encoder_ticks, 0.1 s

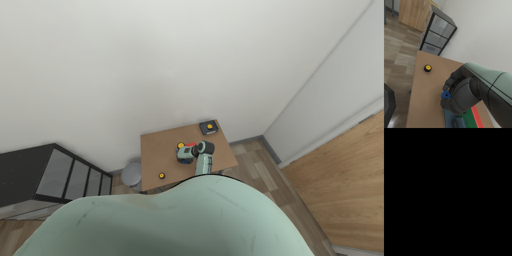R joints -17 -5 114 35 -99 -71, 367 213 151, 0 -3 -100, -12 99 -3, 19, tips 20 37 148, 30 76 150, 8 75 150, -13 51 68. Torso joints 757. Base. Head 26 54. Camera 96 32 977, 53 26 -81, 44 -90 0
1852,1987,3341,2449,921,1242,19,20,37,148,30,76,150,8,75,150,-13,51,68,757,0,0,2048,2343,2663

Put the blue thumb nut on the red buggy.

1852,1986,3333,2449,928,1236,4,21,47,146,30,71,148,8,70,148,-13,51,68,782,0,0,2048,2342,2662
